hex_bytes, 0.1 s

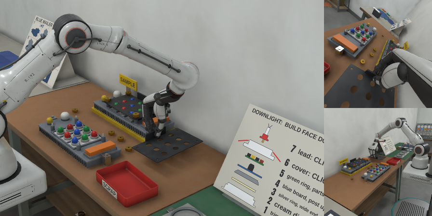R -14 826 1612, 0 100 -1, -64 1 76, 0, tips 21 56 176, 34 77 178, 9 78 177, -14 58 82, -30 58 74. Base. Camera 909, 1 41 91, 100 -1 0

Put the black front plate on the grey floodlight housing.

84B87F7A97F78108E2FFF800800800800800800800800800800800800800800800800800800
